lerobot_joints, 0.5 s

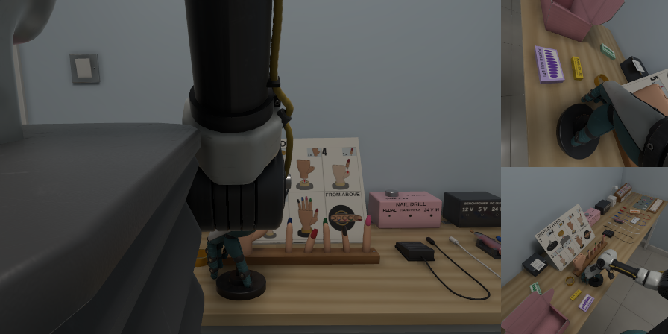R joints 25 0 60 27 -62 -54, 534 -159 26, -1 -3 -100, 70 71 -3, 79, tips 9 -6 124, 20 82 129, 4 95 126, -12 96 122, -28 97 106. Torso joints 459. Base. Camera -189 -188 387, 98 -3 -18, -4 -100 -2
{"j1.pos": 25.3, "j2.pos": -0.1, "j3.pos": 60.4, "j4.pos": 27.2, "j5.pos": -61.9, "j6.pos": -53.7, "grip.pos": 82, "thumb_x.pos": 9.0, "thumb_y.pos": -5.8, "thumb_z.pos": 124.3, "index_x.pos": 20.0, "index_y.pos": 81.7, "index_z.pos": 129.2, "middle_x.pos": 4.3, "middle_y.pos": 94.8, "middle_z.pos": 126.2, "ring_x.pos": -12.1, "ring_y.pos": 96.1, "ring_z.pos": 121.7, "little_x.pos": -28.2, "little_y.pos": 97.5, "little_z.pos": 106.0, "t1.pos": 459.1, "forward.pos": 0.0, "left.pos": 0.0, "turn_left.pos": 0.0}

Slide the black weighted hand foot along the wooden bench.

{"j1.pos": 26.1, "j2.pos": -1.2, "j3.pos": 57.9, "j4.pos": 27.8, "j5.pos": -59.4, "j6.pos": -54.0, "grip.pos": 18, "thumb_x.pos": 16.5, "thumb_y.pos": 42.6, "thumb_z.pos": 118.3, "index_x.pos": 20.9, "index_y.pos": 66.3, "index_z.pos": 123.4, "middle_x.pos": 4.2, "middle_y.pos": 78.3, "middle_z.pos": 124.2, "ring_x.pos": -12.1, "ring_y.pos": 88.9, "ring_z.pos": 122.0, "little_x.pos": -27.1, "little_y.pos": 83.8, "little_z.pos": 109.5, "t1.pos": 458.8, "forward.pos": 0.2, "left.pos": 0.1, "turn_left.pos": 0.0}
